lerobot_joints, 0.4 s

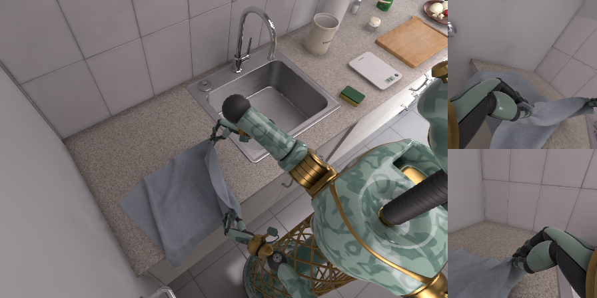R joints 134 62 -81 128 -40 92 72, 129 -510 1050, 65 -14 -75, -4 -99 16, 0, tips 12 32 105, 18 39 105, 3 39 105. L joints 42 -8 77 76 -42 17 -5, 225 -274 998, -44 -87 -23, -90 43 9, 0, tips 10 -36 104, 18 -37 104, 4 -42 106. Torso joints 831. Camera 453 -81 1867, -35 -39 -85, -80 60 5
{"right_j1.pos": 134.5, "right_j2.pos": 61.7, "right_j3.pos": -80.9, "right_j4.pos": 127.8, "right_j5.pos": -39.9, "right_j6.pos": 91.9, "right_j7.pos": 72.1, "right_grip.pos": 0, "right_thumb_x.pos": 11.9, "right_thumb_y.pos": 31.9, "right_thumb_z.pos": 104.6, "right_index_x.pos": 18.2, "right_index_y.pos": 39.4, "right_index_z.pos": 104.6, "right_middle_x.pos": 3.2, "right_middle_y.pos": 38.9, "right_middle_z.pos": 105.2, "left_j1.pos": 42.2, "left_j2.pos": -8.4, "left_j3.pos": 76.8, "left_j4.pos": 76.0, "left_j5.pos": -41.7, "left_j6.pos": 16.7, "left_j7.pos": -4.6, "left_grip.pos": 0, "left_thumb_x.pos": 9.8, "left_thumb_y.pos": -36.0, "left_thumb_z.pos": 104.4, "left_index_x.pos": 17.8, "left_index_y.pos": -37.5, "left_index_z.pos": 103.8, "left_middle_x.pos": 3.5, "left_middle_y.pos": -42.3, "left_middle_z.pos": 105.8, "t1.pos": 831.2}

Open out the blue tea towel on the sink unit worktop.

{"right_j1.pos": 137.5, "right_j2.pos": 78.8, "right_j3.pos": -77.5, "right_j4.pos": 123.3, "right_j5.pos": -30.5, "right_j6.pos": 96.1, "right_j7.pos": 72.2, "right_grip.pos": 0, "right_thumb_x.pos": 18.3, "right_thumb_y.pos": 69.2, "right_thumb_z.pos": 81.4, "right_index_x.pos": 13.3, "right_index_y.pos": 15.3, "right_index_z.pos": 88.9, "right_middle_x.pos": 5.0, "right_middle_y.pos": 26.4, "right_middle_z.pos": 97.2, "left_j1.pos": 39.1, "left_j2.pos": -7.6, "left_j3.pos": 72.3, "left_j4.pos": 77.1, "left_j5.pos": -46.5, "left_j6.pos": 13.7, "left_j7.pos": -6.7, "left_grip.pos": 0, "left_thumb_x.pos": 17.9, "left_thumb_y.pos": -73.3, "left_thumb_z.pos": 80.6, "left_index_x.pos": 14.0, "left_index_y.pos": -15.3, "left_index_z.pos": 88.8, "left_middle_x.pos": 4.6, "left_middle_y.pos": -28.0, "left_middle_z.pos": 97.8, "t1.pos": 831.2}
